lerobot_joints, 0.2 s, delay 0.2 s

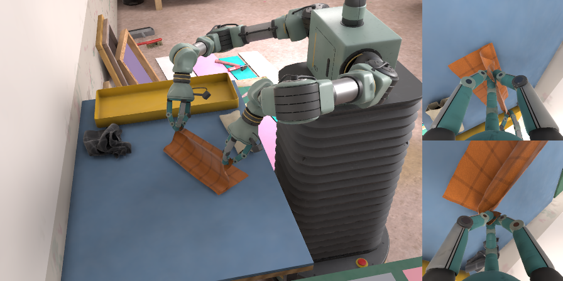R joints 71 29 -67 92 -124 83 173, 582 -35 93, 20 51 -83, 71 50 49, 0, tips 0 -7 147, -2 8 146, -8 0 148. L joints 114 36 -127 138 -147 83 126, 453 177 100, 48 4 -88, 66 65 39, 0, tips 0 8 148, 6 -4 149, -5 -5 148. Torso joints 310. Base. Camera 619 1151 961, -10 -78 -62, -98 16 -5
{"right_j1.pos": 70.9, "right_j2.pos": 29.2, "right_j3.pos": -67.0, "right_j4.pos": 92.0, "right_j5.pos": -124.5, "right_j6.pos": 83.4, "right_j7.pos": 173.1, "right_grip.pos": 0, "right_thumb_x.pos": 0.0, "right_thumb_y.pos": -6.9, "right_thumb_z.pos": 146.9, "right_index_x.pos": -2.3, "right_index_y.pos": 8.2, "right_index_z.pos": 145.9, "right_middle_x.pos": -8.3, "right_middle_y.pos": 0.3, "right_middle_z.pos": 148.2, "left_j1.pos": 114.1, "left_j2.pos": 35.7, "left_j3.pos": -126.8, "left_j4.pos": 137.6, "left_j5.pos": -146.8, "left_j6.pos": 83.2, "left_j7.pos": 126.0, "left_grip.pos": 0, "left_thumb_x.pos": 0.0, "left_thumb_y.pos": 8.5, "left_thumb_z.pos": 148.3, "left_index_x.pos": 5.6, "left_index_y.pos": -4.2, "left_index_z.pos": 148.7, "left_middle_x.pos": -4.5, "left_middle_y.pos": -4.8, "left_middle_z.pos": 148.1, "t1.pos": 310.2, "forward.pos": 0.0, "left.pos": 0.0, "turn_left.pos": 0.0}

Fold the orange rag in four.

{"right_j1.pos": 63.2, "right_j2.pos": 30.5, "right_j3.pos": -60.8, "right_j4.pos": 99.4, "right_j5.pos": -135.5, "right_j6.pos": 89.6, "right_j7.pos": 173.3, "right_grip.pos": 12, "right_thumb_x.pos": 0.0, "right_thumb_y.pos": 10.0, "right_thumb_z.pos": 137.0, "right_index_x.pos": -17.9, "right_index_y.pos": -9.9, "right_index_z.pos": 131.0, "right_middle_x.pos": 16.3, "right_middle_y.pos": -9.1, "right_middle_z.pos": 131.8, "left_j1.pos": 109.7, "left_j2.pos": 30.9, "left_j3.pos": -128.0, "left_j4.pos": 140.5, "left_j5.pos": -153.5, "left_j6.pos": 88.3, "left_j7.pos": 133.0, "left_grip.pos": 14, "left_thumb_x.pos": 0.0, "left_thumb_y.pos": -12.0, "left_thumb_z.pos": 136.5, "left_index_x.pos": -17.8, "left_index_y.pos": 10.3, "left_index_z.pos": 130.9, "left_middle_x.pos": 17.0, "left_middle_y.pos": 10.0, "left_middle_z.pos": 131.2, "t1.pos": 310.3, "forward.pos": 0.1, "left.pos": 0.0, "turn_left.pos": 0.0}
